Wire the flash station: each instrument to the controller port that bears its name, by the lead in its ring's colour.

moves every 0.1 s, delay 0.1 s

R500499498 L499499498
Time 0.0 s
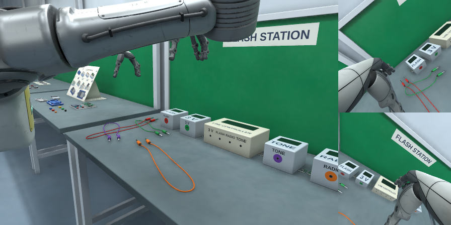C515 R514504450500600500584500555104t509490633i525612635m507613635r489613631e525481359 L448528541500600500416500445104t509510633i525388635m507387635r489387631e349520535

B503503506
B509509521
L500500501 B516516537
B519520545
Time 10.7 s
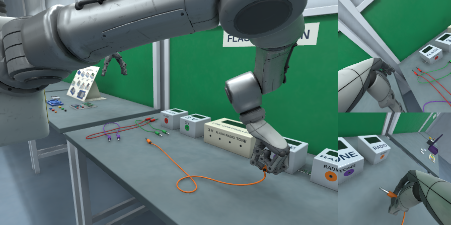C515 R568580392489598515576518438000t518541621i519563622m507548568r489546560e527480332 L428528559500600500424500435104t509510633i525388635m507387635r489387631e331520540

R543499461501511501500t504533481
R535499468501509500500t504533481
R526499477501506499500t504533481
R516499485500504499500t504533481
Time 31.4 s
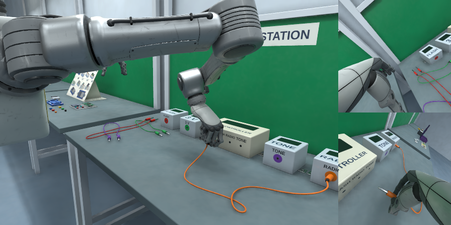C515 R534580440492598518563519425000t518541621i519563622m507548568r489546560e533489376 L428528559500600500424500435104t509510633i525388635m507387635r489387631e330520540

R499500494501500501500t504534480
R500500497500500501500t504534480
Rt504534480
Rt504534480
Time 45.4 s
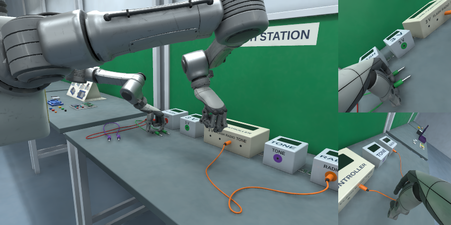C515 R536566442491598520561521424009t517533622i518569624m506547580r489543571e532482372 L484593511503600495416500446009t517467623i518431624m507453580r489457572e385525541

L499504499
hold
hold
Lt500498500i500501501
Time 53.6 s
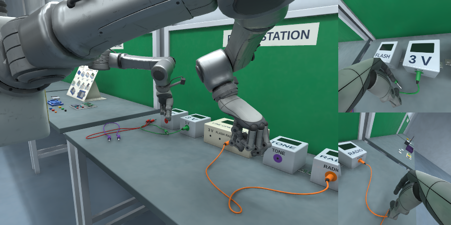C515 R550562385503600505563502422009t517533622i518569624m506547580r489543571e524475327 L499576505502596474488474404009t517467622i518431624m507452578r489456570e417508529

R502498487498501499500 L488504515510538496500
R500498495 L488504516509538494500m500500502
R499499499 L488504516508537493500
L488504514506533494500
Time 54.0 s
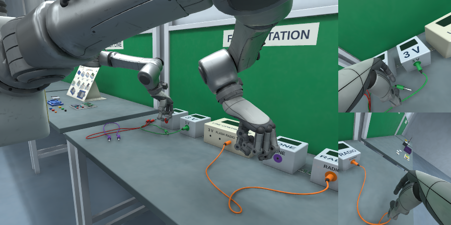C515 R551562380504600503562500422009t517533622i518569624m506547580r489543571e521474322 L495578512497599489437489423009t517468622i518431624m507453580r489457571e405505536

L489503512504526494500
L492502509502518495500
L494501506501511497500
L497500504500506498500
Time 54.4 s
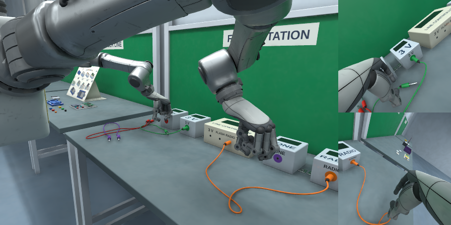C515 R551562379504600503562500422009t517533622i518569624m506547580r489543571e521474322 L492580517501600495414499449009t517468622i518431624m507453580r489457571e392505541

L498500502500502499500
hold
L498499500500500500500
hold
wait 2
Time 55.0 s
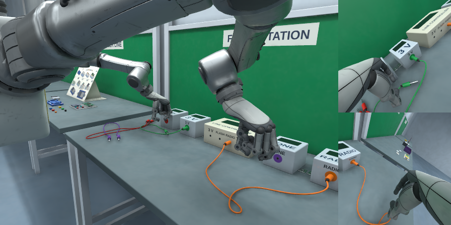C515 R551562380504600503562500422009t517533622i518569624m506547580r489543571e522474322 L491580518502600495412500452009t517468622i518431624m507453580r489457571e390505542

hold
L499500500
R498499501
L498500501
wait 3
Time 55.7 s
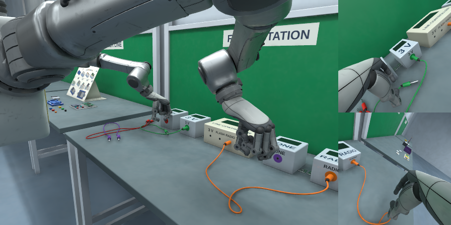C515 R551562380504600503562500422009t517533622i518569624m506547580r489543571e522474322 L491580518502600495412500452009t517468622i518431624m507453580r489457571e390505542

L503506498500502500500
L508514496500505500500
L509521496500506500500
L508524497500506500500
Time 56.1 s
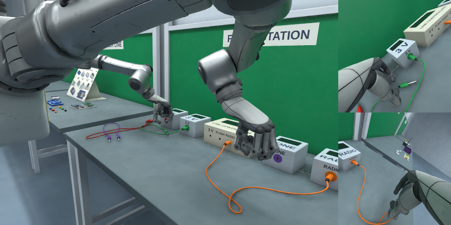C515 R551562380504600503562500422009t517533622i518569624m506547580r489543571e522474322 L493584517502600495410499456009t517468622i518432624m507453580r489457571e392507542

L505524499500504500500
L502519499
R498498500 L499512500
L499508500
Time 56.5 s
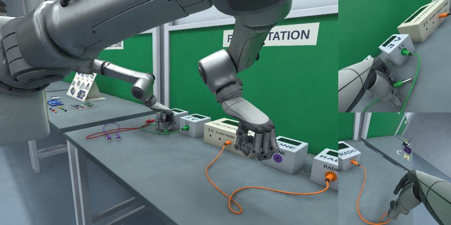C515 R551562380504600503562500422009t517533622i518569624m506547580r489543571e522475322 L495593516502600496408500460009t517468622i518431624m507453580r489457571e394513540

L499505500r500500501
hold
L499502500
Li499499501r500499500
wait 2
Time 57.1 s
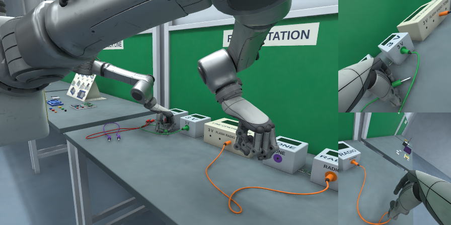C515 R551562380504600503562500422009t517533622i518569624m506547580r489543571e522474322 L495595516502600496408501460009t517468622i518432623m507453581r489456572e395514540

Lt500496500i500502501
Lt501495500i501504501
Lt501495500
Lt501495500i501504500
Lt500499500i499500500
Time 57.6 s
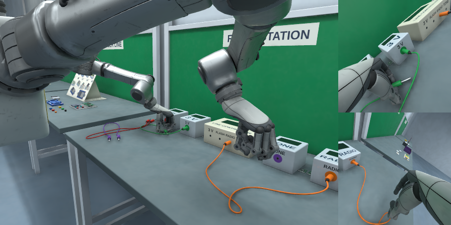C515 R551562380504600503562500422009t517533622i518569624m506547580r489543571e522475322 L496595516503600496408501460003t517464622i519435623m507453580r489456571e394514540

Lt501486495i502513494m500500498r500500498
Lt503472486i505526484m500500496r500500497
Lt505463478i508533474r500500497
L499498501t505465479i508532475m500500497r500500497
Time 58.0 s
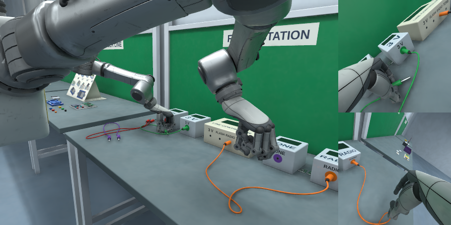C515 R551562380504600503562500422009t517533622i518569624m506547580r489543571e522475322 L496595516503600496408501460000t518460622i519437623m507453578r489456570e395515540

L499493500t505465480i508533475m500500497r500500497
L499483500499499501500t504466481m500500497r500500497
L499473499499498501500t504466481m500500497r500500497
L502468491498490503500t504468482i508533476m500500497r500499497
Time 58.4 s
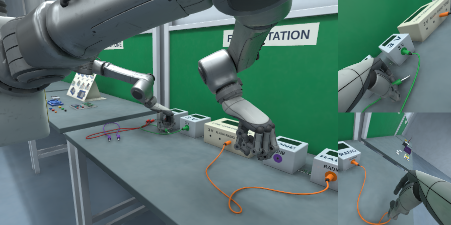C515 R551562380504600503562500422009t517533622i518569624m506547580r489543571e522474322 L496592517502600496409500459000t518458621i519436622m507453574r489456566e394513540

L507468478496478505500t503473486i507530481m500500497r500499497
L511475466495469507500t501478490i505526485m500500497r500499497
L514486460494464508500t501481491i505523487m500500497r500499497
L514494459493462507500t502476489i506526484m500500497
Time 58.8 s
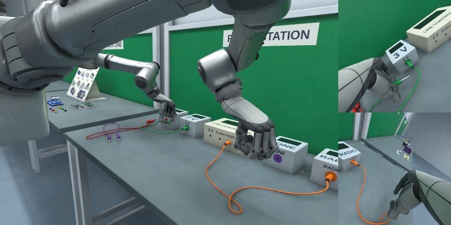C515 R551562380504600503562500422009t517533622i518569624m506547580r489543571e522474322 L498580509498599490423492436000t518459621i519436623m507453571r489455562e404507537

L513498459492462506500t502472485i506529480m500499498r500499499
L512499461492462505500t503469483i507532477
L512500461491462504500t504466480i508534474
L512501462491462502500t504466480
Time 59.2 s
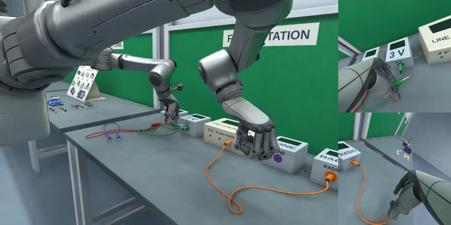C515 R551562380504600503562500422009t517533622i518569624m506547580r489543571e522474322 L504579492498597477468478408000t518459621i519436623m507452568r489454560e423509524

L512500462490463500500t504467481i508534473
L512500460490463499500t503467481
L513500458491463498500t503467481e523519467
L512501459492466497500t503467481e520516469
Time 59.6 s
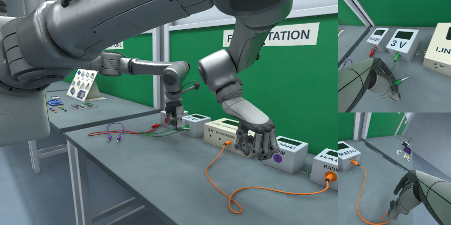C515 R551562380504600503562500422009t517533622i518569624m506547580r489543571e522474322 L511579475513593466520464409000t518458621i519436623m507452568r489454560e435515511

L511501464493471497500t503467481e517505474
L508499472495479497500t503467481e513500480
L505499481497487497500t503467481
L502499489498493498500t503469483i508534475
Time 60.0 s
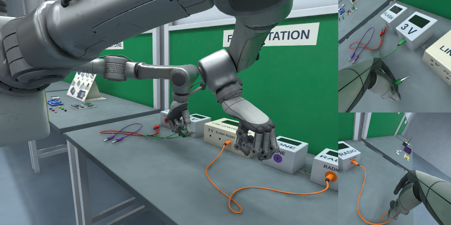C515 R551562380504600503562500422009t517533622i518569624m506547580r489543571e522474322 L517580460531589467554455429000t518458621i519436622m507452568r489454560e442518501

L501499495t502474487i507530480m500499499r500499499
Lt501479490i506526484m500499498r500499498
Lt500484493i505522488
Lt500486495i504519491
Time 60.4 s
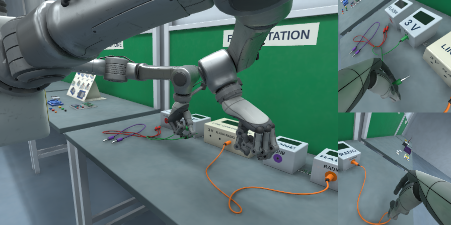C515 R551562380504600503562500422009t517533622i518569624m506547580r489543571e522474322 L518580457534588467558453433000t518459621i519436623m507451567r489453559e443519499

Lt500485495m500500501r500500501
Lt500484494
Lt500484493
L499500500t500483493i504518490
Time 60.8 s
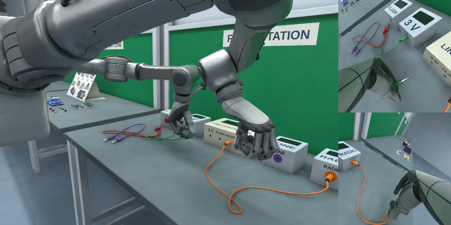C515 R551562380504600503562500422009t517533622i518569624m506547580r489543571e522474322 L518580457534588467557453433000t518460622i519437623m507451567r489453559e443519499

L504504505500498500500t500484493m500501501
L512510512500497500500t500484493
L520513518500496500500t500484493
L525512522500496500500t500482492i504519489
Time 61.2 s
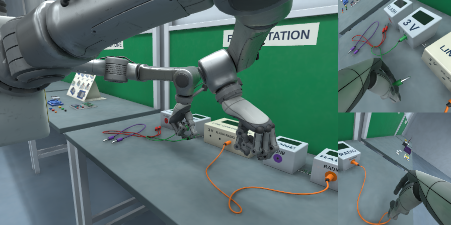C515 R551562380504600503562500422009t517533622i518569624m506547580r489543571e522474322 L521582459535588468559453434000t518460622i519437623m507451568r489453559e444519497

L523508520500496500500t501478490i505522486r500501501
L518504518t501474487i506526482
L513501513500499499500t502471484i507529479
L510500510t502468482i507531476
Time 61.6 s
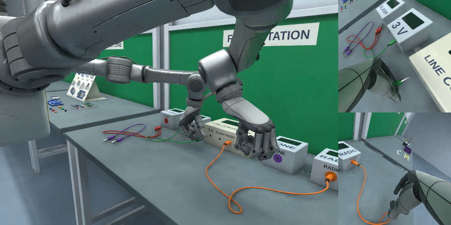C515 R551562380504600503562500422009t517533622i518569624m506547580r489543571e522474322 L531586467535588469563453438000t518460622i519437623m507452568r489454560e448519491

L508499508t503467482
L508499508t501472487i506528481m500499499r500499499
L507499507t500477490i504524485m500499498r500499498
L507499507t499483493i503519489
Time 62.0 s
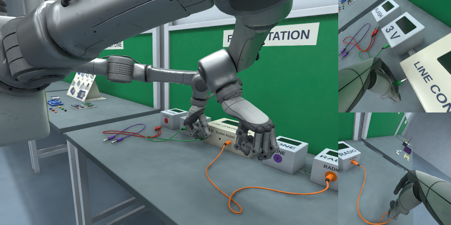C515 R551562380504600503562500422009t517533622i518569624m506547580r489543571e522474322 L535586471536588469563453438000t518460621i519437623m507451568r489454560e450518486

L508498509t500481492i504520488
L508498509t501477489i504524484m500500501r500500501
L508499509t501473487i505527481
L506500508t502469484i507529478
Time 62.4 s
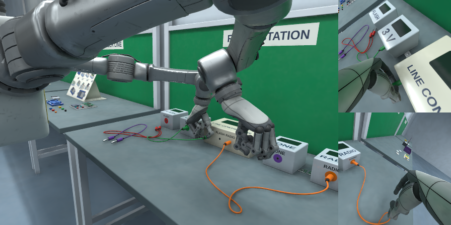C515 R551562380504600503562500422009t517533622i518569624m506547580r489543571e522474322 L538586474536588469563453438000t518460622i519437623m507451566r489453559e452516481

L504499506t503466481i508532475m500501501
L503499505t505464479
Lt505465479
L502500506t504466480
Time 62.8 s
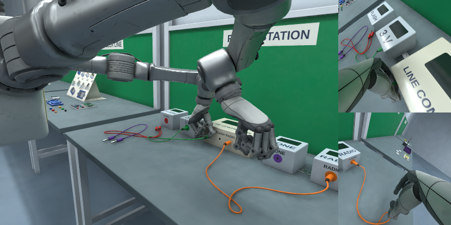C515 R550562380504600503562500422009t517533622i518569624m506547580r489543571e522474322 L540586474536588469562453438000t518458621i519436623m507451567r489453560e453516477

Lt504467480
Lt504467480
Lt504467480
L502500507t504467480
L502500508t504467480
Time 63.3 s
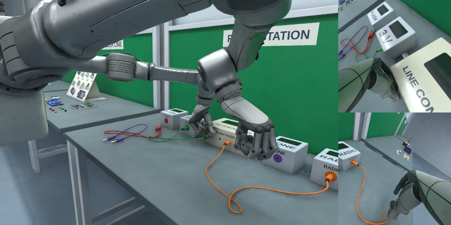C515 R551562380504600503562500422009t517533622i518569624m506547580r489543571e522474323 L540586474536588469562453438000t519457621i519435623m507452568r489453560e454515476

Lt504467480
Lt504467480
Lt504467480
Lt504467480
Lt504467480
L499500504t504467480
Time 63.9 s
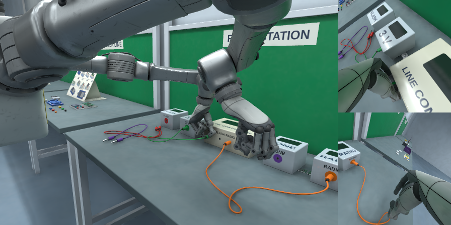C515 R551562380504600503562500422009t517533622i518569624m506547580r489543571e522474323 L541586475536588469562453438000t518457621i519435622m507452568r489453560e454515475

L496500502t504467480
L495500502t504467480
L496500502t504467480
Lt504467480
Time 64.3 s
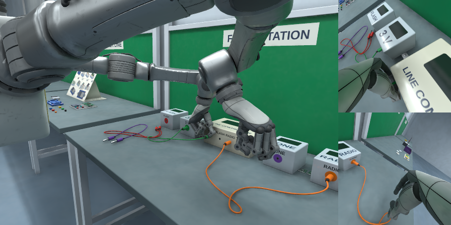C515 R551562380504600503562500422009t517533622i518569624m506547580r489543571e522474323 L540586475536588469562453438000t518458621i519435622m507452568r489453560e453516479

Lt504467480
Lt504471484i507531480
Lt501487495i503514494
L497500502t500501500i500501500
Li500499500
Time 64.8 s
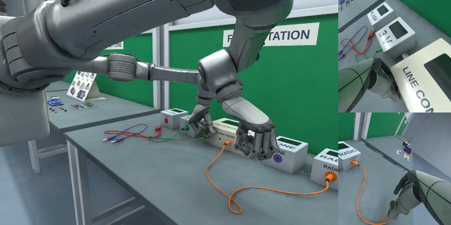C515 R551562380504600503562500422009t517533622i518569624m506547580r489543571e522474322 L540586475536588469562453438000t518458621i519436623m507452568r489453560e453516479

hold
Lt500499499i499499499
Lt500500499i499497500
Lt500501500i499496500
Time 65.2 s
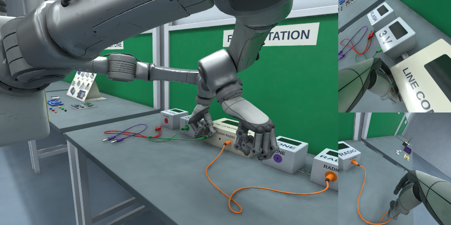C515 R551562380504600503562500422009t517533622i518569624m506547580r489543571e522474322 L540586475536588469562453438002t518462621i518434623m507452568r489453560e453516479

Lt500501500i500497500
Li500500499
L497498500i500502500
L493489499
L486477497
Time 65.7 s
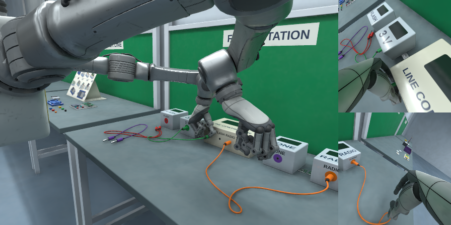C515 R551562380504600503562500422009t517533622i518569624m506547580r489543571e522474322 L540586475536588469562453438005t518463621i518432622m507452568r489453560e453516479

L476467489500501501500t500502500m500501504r500502503e490486532
L468462480501504502500t500503501i500499501m500501506r500502505
L459463486502507503500t500504501m500500506r500501505
R498499500 L453467502503510504500m500500507r500501506
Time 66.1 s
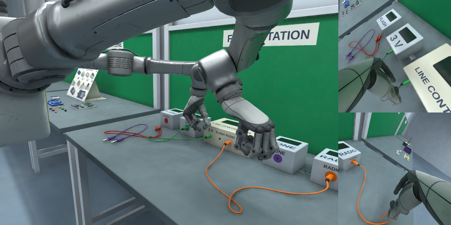C515 R551562380504600503562500422009t517533622i518569624m506547580r489543571e522475322 L532575471535589470561454436005t517464621i518433623m507453571r489454562e448511492

R491500508500504500500 L451472519504513504500i500499500m500500506r500501506
R482502519500509500500 L451475528505514505500m500501505e473475540
R472504531500517500500 L452477532506515505500m500500502r500501503e473468535
R465505539500523500500 L452477532507515505500m500500501r500501502e470462532
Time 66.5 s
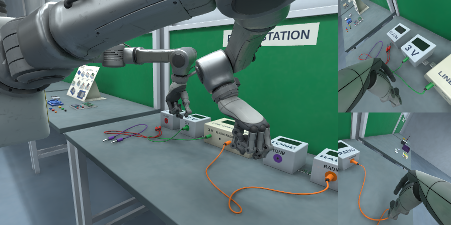C515 R548563383504600503557500418009t517533622i518569624m506547580r489543571e524475326 L512563476527592471552461424009t517467622i518431624m507453579r489456569e437502510

R461506543500528500500 L451478532507516505500e467464530
R459506544500530500500 L452477532507516505500e465470528
R458506544500532501500 L452478531508517505500e463470525
R459506544500534501500e506511557 L452477531509517504500e459464522
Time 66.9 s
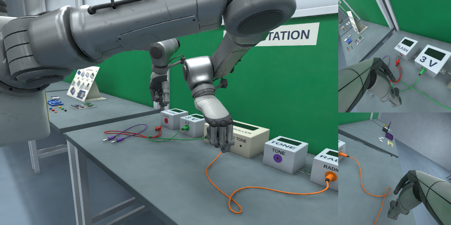C515 R533565400506600501523500403009t517533622i518569624m506547580r489543571e531480350 L493554489516596476535472411009t517467622i518431624m507453580r489457571e423488524

R459507544500536501500e502508553 L451477531508517503500e455467521
R460506544501537500500e500513546 L451478531508516502500e450474521
R460506544501537500500e500520536 L451478532508515502500
R461506544501538501500e499520531 L452477531508515501500
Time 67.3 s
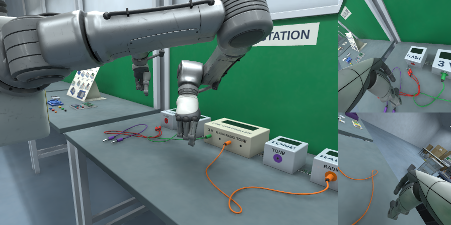C515 R516568418506600498473500404009t517533622i518569624m506547580r489543571e533485371 L473546503508599485513484402009t517467622i518431624m507453580r489457571e403474533

R462506542501538501500 L452477531507514501500
R462506542501538500500 L451478531507513501500
R462506542502538500500 L457481527506511500500
R462506542502538501500 L466484522505508500500
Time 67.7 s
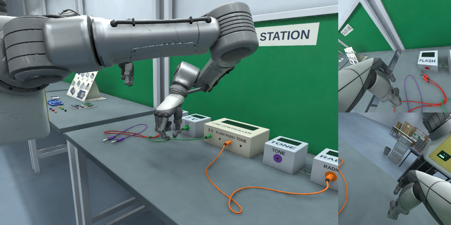C515 R500571436504600495427500432009t517533622i518569624m506547580r489543571e532492383 L453537516505600494493495400009t517467622i518431624m507453580r489457571e377467539

R463506542502538501500 L478489514503505500500
R463507542502538500500 L488494507
R462507543502538500500e497508513 L495497502
R461506543502538501500e495504516 L498498500500500501500
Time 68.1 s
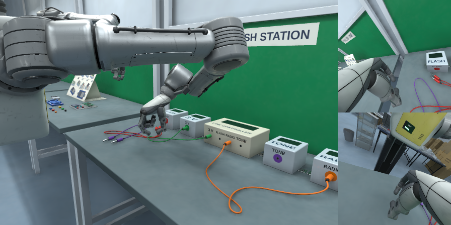C515 R484574454502600493402501479009t517533622i518569624m506547580r489543571e530498389 L442532523506600499484500401009t517467622i518431624m507453580r489457571e361465540

R461506543502536501500e493502520
R461505543502534500500e491500524
R460506543502532500500
R461506543503531500500
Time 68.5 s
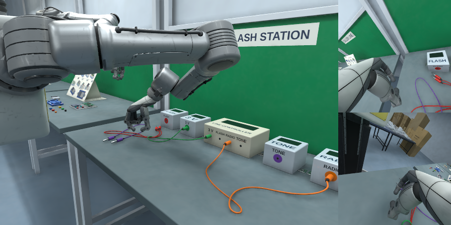C515 R467577472499600493405501530009t517533622i518569624m506547580r489543571e527498399 L442532524505600498484499401009t517467622i518431624m507453580r489457571e360465540

R466505538503526500500
R472503530502519500500
R481502520502512500500
R488500512502508500500
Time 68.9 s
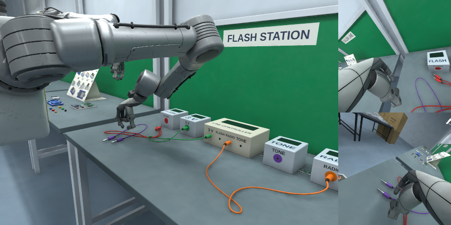C515 R453580487497600494422501562009t517533622i518569624m506547580r489543571e519492413 L442532524505600498484499401009t517467622i518431624m507453580r489457571e360465540

R495500506
R498499502501502500500
R499500500
hold
